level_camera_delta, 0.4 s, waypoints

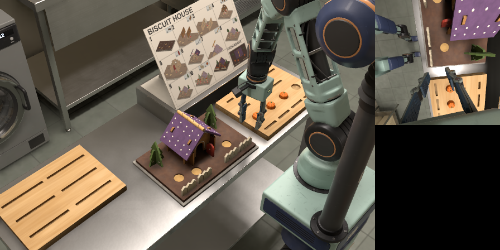R 211 1084 1132, 0 100 1, -81 -1 58, 48. Base. Camera 1196, 0 70 71, 100 0 0

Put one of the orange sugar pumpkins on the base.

R531504583500459499500 B500500500
